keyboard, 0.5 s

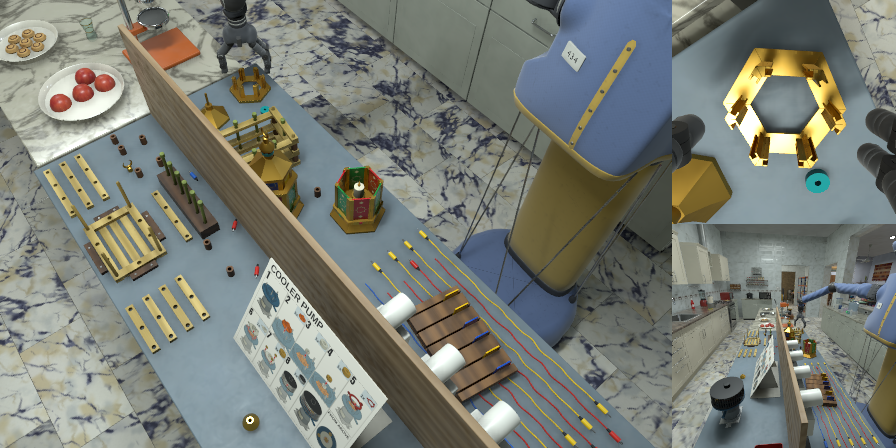R -312 1297 1530, 1 100 0, 100 -1 7, 123, tips 0 -74 177, 15 73 178, -15 72 178. Base. Camera 2202, 0 83 56, 100 0 0

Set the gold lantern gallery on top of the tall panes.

> f13 w2
